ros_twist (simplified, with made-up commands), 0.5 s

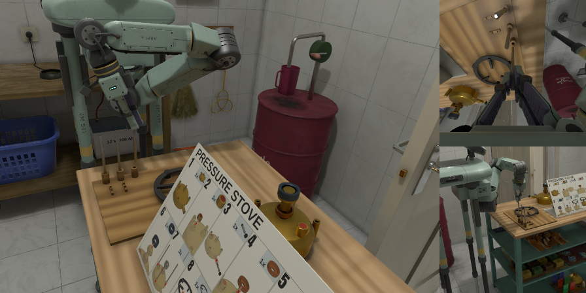R 440 -28 188, 8 33 -94, -97 24 0, 6. Base. Camera 1225 -196 563, -76 43 -49, 46 89 7

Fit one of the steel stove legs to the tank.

twist: {linear: {x: 0.074, y: 0.196, z: 0.023}, angular: {x: 0.01, y: 0.01, z: 0.03}}
gripper: {position: 0.000}
cmd_vel: {linear: {x: 0.000, y: 0.000}, angular: {z: 0.000}}
